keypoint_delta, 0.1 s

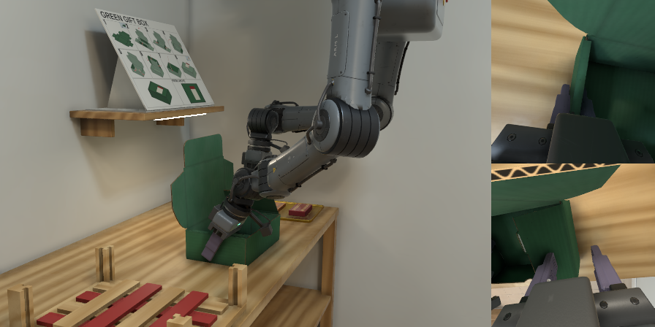R 31 314 1428, -9 99 -9, 38 12 92, 55. L -82 414 1200, -46 87 19, 39 0 92, 13. Base. Camera 1241, 0 16 99, 100 -1 0

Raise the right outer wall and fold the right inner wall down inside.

R506525514482473456482505459 L500504502500502492505502504 B500500500
